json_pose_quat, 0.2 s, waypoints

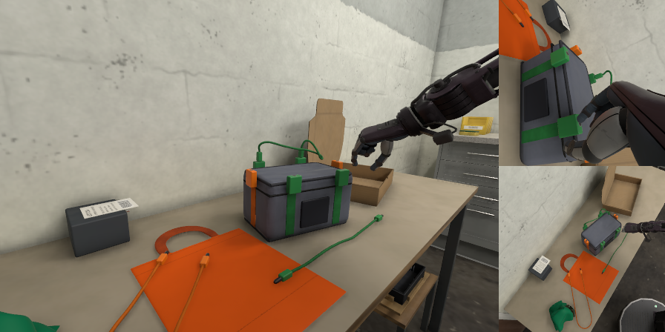R 283 -586 190, 19 -36 -91, 98 4 19, 16, tips 12 19 105, 13 59 106, 5 36 63, -8 34 55, -18 33 50. Base. Camera 352 44 314, 32 -92 -22, -94 -33 1
{"arm": {"position": [0.283, -0.586, 0.190], "rotation": [0.198, 0.691, 0.693, -0.061], "gripper": 0.016, "thumb": [0.012, 0.019, 0.105], "index": [0.013, 0.059, 0.106], "middle": [0.005, 0.036, 0.063], "ring": [-0.008, 0.034, 0.055], "little": [-0.018, 0.033, 0.050]}, "base": [0.000, 0.000, 0.000]}

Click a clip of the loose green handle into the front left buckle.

{"arm": {"position": [0.313, -0.540, 0.166], "rotation": [0.124, 0.746, 0.654, 0.006], "index": [0.013, 0.060, 0.106], "ring": [-0.008, 0.034, 0.056], "little": [-0.018, 0.033, 0.048]}}
